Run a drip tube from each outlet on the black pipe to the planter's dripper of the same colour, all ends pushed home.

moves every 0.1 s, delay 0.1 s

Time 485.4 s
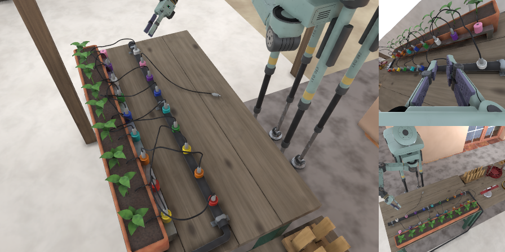C551 R458667522450548428451553569021e578643581

hold
hold
R500500499
R501501494500500498500
R503501486499499496500e494500498
R506502477498497493500e489501497
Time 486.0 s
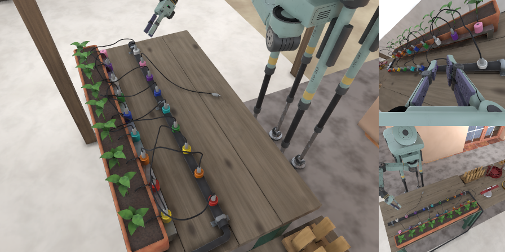C551 R458667521450548428451553569021e578642581

R508503468498496490500e485500496
R512503460499496487500e482496495
R515504454500496484500e478496493
R520505449500495481500e475494491
R524506446502495479500e472494489
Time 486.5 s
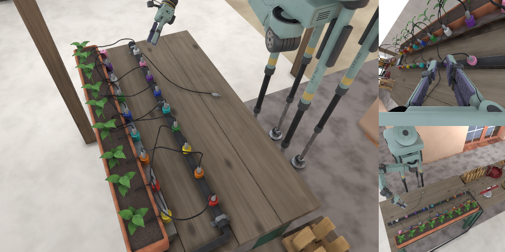C551 R463668504464555424459563565021e570642579

R529507445504496478500e472494488
R534508444506497477500e470495486
R537509445509498476500e468495484
R540509449512500477500e467494481
R542510454514501478500e468495480
